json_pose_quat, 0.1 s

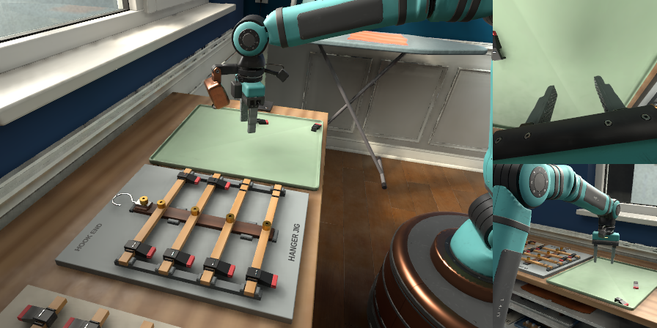R 810 -31 81, 0 0 -100, -39 92 0, 62. Base. Camera 738 764 467, 7 -83 -55, -99 -12 4
{"arm": {"position": [0.810, -0.031, 0.081], "rotation": [0.001, 0.200, -0.980, -0.002], "gripper": 0.062}, "base": [0.000, 0.000, 0.000]}

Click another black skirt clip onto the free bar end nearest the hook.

{"arm": {"position": [0.807, -0.049, 0.081], "rotation": [0.002, 0.293, -0.956, -0.002]}}
